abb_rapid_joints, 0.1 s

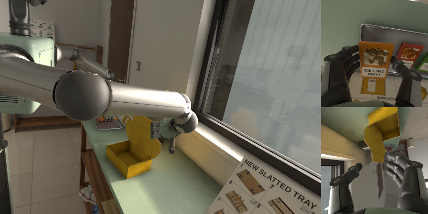R joints 97 51 -106 83 -40 48 -37, 614 -158 308, 0 81 -58, -100 1 1, 60, tips 0 -39 145, 23 38 147, 0 38 147, -23 38 147. L joints 89 82 -113 100 -66 -4 35, 406 516 87, 1 -1 -100, -31 95 -1, 72, tips 0 47 145, 23 -43 147, 0 -43 147, -23 -42 147. Torso joints 831. Base. Camera 344 -882 669, 30 90 -31, 95 -27 15
T_ROB_R: MoveAbsJ [97.2,51.2,-106.0,83.3,-39.8,48.2,-37.1], vmax, fine, tool0;
T_ROB_R: g_MoveTo 59.7;
T_ROB_R: Set_thumb [0.0,-39.4,145.1];
T_ROB_R: Set_index [23.0,38.5,146.8];
T_ROB_R: Set_middle [0.0,38.0,146.6];
T_ROB_R: Set_ring [-23.0,38.2,146.5];
T_ROB_L: MoveAbsJ [89.2,81.6,-113.0,99.6,-65.8,-3.9,35.4], vmax, fine, tool0;
T_ROB_L: g_MoveTo 72.0;
T_ROB_L: Set_thumb [0.0,47.1,144.8];
T_ROB_L: Set_index [23.0,-42.8,146.6];
T_ROB_L: Set_middle [0.0,-42.5,146.7];
T_ROB_L: Set_ring [-23.0,-42.2,146.6];
Set_torso [831.5];
Set_base [0.0,0.0,0.0];

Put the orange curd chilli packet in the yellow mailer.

T_ROB_R: MoveAbsJ [97.2,51.2,-106.0,83.2,-39.8,48.3,-37.1], vmax, fine, tool0;
T_ROB_R: g_MoveTo 60.3;
T_ROB_R: Set_thumb [0.0,-39.1,144.7];
T_ROB_R: Set_index [23.0,38.2,146.7];
T_ROB_R: Set_middle [0.0,38.3,146.6];
T_ROB_R: Set_ring [-23.0,38.2,147.1];
T_ROB_L: MoveAbsJ [88.2,79.6,-111.0,108.3,-67.7,-7.2,47.0], vmax, fine, tool0;
T_ROB_L: g_MoveTo 57.2;
T_ROB_L: Set_thumb [0.0,18.8,140.0];
T_ROB_L: Set_index [23.0,-26.9,145.2];
T_ROB_L: Set_middle [0.0,-26.6,145.4];
T_ROB_L: Set_ring [-23.0,-24.3,144.4];
Set_base [0.0,-0.1,0.0];
